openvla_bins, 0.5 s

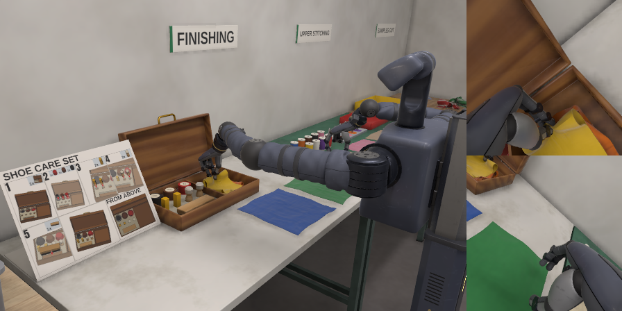R 432 -20 1737, -4 94 33, -82 -22 53, 51, tips 15 14 124, 23 80 125, 6 80 125, -10 40 66, -22 39 60. L -79 83 1659, 5 96 26, 77 13 -62, 0, tips 14 -38 124, 24 -47 125, 6 -49 126, -10 -43 56, -22 -42 51. Base. Camera 680, 3 -94 -33

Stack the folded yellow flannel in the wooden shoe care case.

128 128 128 128 128 128 135 128 128 128 128 128 128 128 128 128 128 128 128 128 128 128 123 132 134 133 127 132 0 128 128 128 128 128 128 128 128 128 128 128 128 128 128 128 128 128 128
